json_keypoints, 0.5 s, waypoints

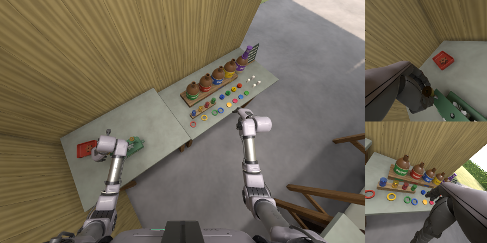R 515 -351 219, 0 0 -100, 100 0 0, 96, tips 15 -12 123, 26 105 124, 5 106 125, -16 106 122, -40 102 103. L 314 464 187, 0 0 -100, 27 -96 0, 22, tips 15 -28 124, 22 -65 126, 5 -65 126, -12 -59 122, -31 -60 109. Base. Camera 216 0 954, 36 0 -93, 0 -100 0
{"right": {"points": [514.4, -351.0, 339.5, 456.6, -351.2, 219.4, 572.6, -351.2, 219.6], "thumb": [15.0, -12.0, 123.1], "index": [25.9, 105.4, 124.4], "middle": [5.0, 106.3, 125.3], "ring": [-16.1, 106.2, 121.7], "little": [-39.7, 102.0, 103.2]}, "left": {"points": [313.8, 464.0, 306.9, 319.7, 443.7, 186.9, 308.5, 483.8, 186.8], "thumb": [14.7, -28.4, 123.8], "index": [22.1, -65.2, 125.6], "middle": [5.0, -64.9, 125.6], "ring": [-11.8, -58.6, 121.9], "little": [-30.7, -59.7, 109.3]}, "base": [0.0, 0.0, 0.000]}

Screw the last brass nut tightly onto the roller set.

{"right": {"points": [513.9, -351.1, 339.2, 456.0, -351.2, 219.2, 572.0, -351.1, 219.2]}, "left": {"points": [318.1, 462.7, 301.0, 323.0, 450.0, 181.0, 314.1, 475.4, 181.0], "thumb": [17.0, -47.4, 117.9], "index": [21.1, -53.1, 122.2], "middle": [5.0, -57.8, 123.1], "ring": [-12.0, -58.5, 121.9], "little": [-31.1, -59.5, 109.3]}}
